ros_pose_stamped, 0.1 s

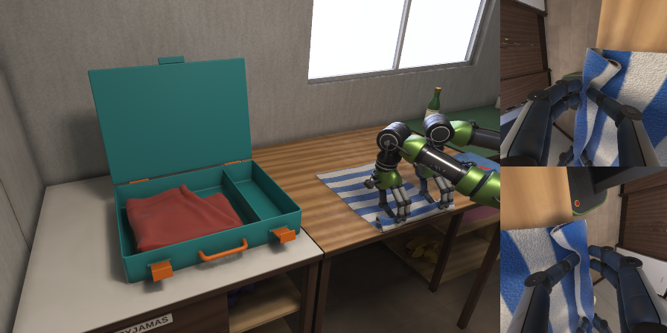R 527 153 34, -55 17 -82, -78 25 57, 11, tips 0 -14 146, 12 14 147, -12 14 147. L 578 315 35, -54 17 -82, 78 -25 -57, 6, tips 0 12 145, 12 -12 147, -12 -10 146. Base. Camera 252 1156 620, 68 -58 -46, -65 -76 -1
right_pose: {position: {x: 0.5275, y: 0.1532, z: 0.0344}, orientation: {x: 0.564, y: -0.769, z: -0.241, w: 0.178}}
right_gripper: {position: 0.0113}
right_thumb: {thumb_x: 0.0000, thumb_y: -0.0144, thumb_z: 0.1458}
right_index: {index_x: 0.0115, index_y: 0.0141, index_z: 0.1469}
right_middle: {middle_x: -0.0115, middle_y: 0.0138, middle_z: 0.1470}
left_pose: {position: {x: 0.5778, y: 0.3148, z: 0.0353}, orientation: {x: -0.770, y: -0.564, z: 0.177, w: 0.241}}
left_gripper: {position: 0.0064}
left_thumb: {thumb_x: 0.0000, thumb_y: 0.0125, thumb_z: 0.1448}
left_index: {index_x: 0.0115, index_y: -0.0115, index_z: 0.1468}
left_middle: {middle_x: -0.0115, middle_y: -0.0104, middle_z: 0.1465}
base: {forward: 0.0000, left: 0.0000, turn_left: 0.000}

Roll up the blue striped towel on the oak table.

right_pose: {position: {x: 0.5285, y: 0.1531, z: 0.0319}, orientation: {x: 0.559, y: -0.762, z: -0.263, w: 0.194}}
right_gripper: {position: 0.0166}
right_thumb: {thumb_x: 0.0000, thumb_y: -0.0180, thumb_z: 0.1453}
right_index: {index_x: 0.0115, index_y: 0.0158, index_z: 0.1468}
right_middle: {middle_x: -0.0115, middle_y: 0.0156, middle_z: 0.1470}
left_pose: {position: {x: 0.5788, y: 0.3145, z: 0.0328}, orientation: {x: -0.763, y: -0.558, z: 0.193, w: 0.262}}
left_gripper: {position: 0.0109}
left_thumb: {thumb_x: 0.0000, thumb_y: 0.0154, thumb_z: 0.1458}
left_index: {index_x: 0.0115, index_y: -0.0140, index_z: 0.1468}
left_middle: {middle_x: -0.0115, middle_y: -0.0140, middle_z: 0.1465}
base: {forward: 0.0001, left: 0.0000, turn_left: 0.000}
